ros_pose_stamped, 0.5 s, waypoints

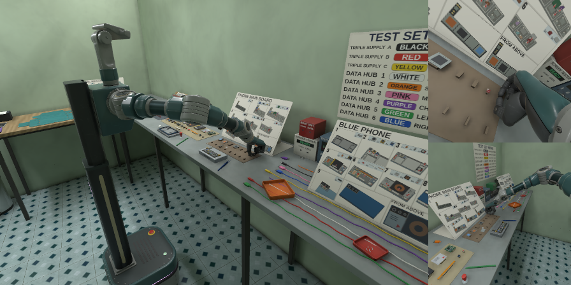R 605 -381 4, 5 3 -100, 100 1 5, 0, tips 17 38 105, 19 56 107, 6 44 69, -10 40 61, -22 39 55. Base. Camera -192 -1189 565, 51 76 -39, 82 -58 -5
pose: {position: {x: 0.6045, y: -0.3810, z: 0.0044}, orientation: {x: 0.703, y: 0.711, z: 0.029, w: 0.004}}
gripper: {position: 0.0000}
thumb: {thumb_x: 0.0173, thumb_y: 0.0383, thumb_z: 0.1054}
index: {index_x: 0.0187, index_y: 0.0556, index_z: 0.1073}
middle: {middle_x: 0.0065, middle_y: 0.0439, middle_z: 0.0687}
ring: {ring_x: -0.0101, ring_y: 0.0402, ring_z: 0.0609}
little: {little_x: -0.0215, little_y: 0.0394, little_z: 0.0553}
base: {forward: 0.0000, left: 0.0000, turn_left: 0.000}

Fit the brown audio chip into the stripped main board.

pose: {position: {x: 0.6041, y: -0.3811, z: 0.0135}, orientation: {x: 0.703, y: 0.710, z: 0.027, w: 0.003}}
gripper: {position: 0.0001}
thumb: {thumb_x: 0.0174, thumb_y: 0.0411, thumb_z: 0.1050}
index: {index_x: 0.0188, index_y: 0.0532, index_z: 0.1063}
middle: {middle_x: 0.0065, middle_y: 0.0439, middle_z: 0.0682}
ring: {ring_x: -0.0101, ring_y: 0.0410, ring_z: 0.0594}
little: {little_x: -0.0211, little_y: 0.0402, little_z: 0.0545}
base: {forward: 0.0000, left: -0.0001, turn_left: 0.000}
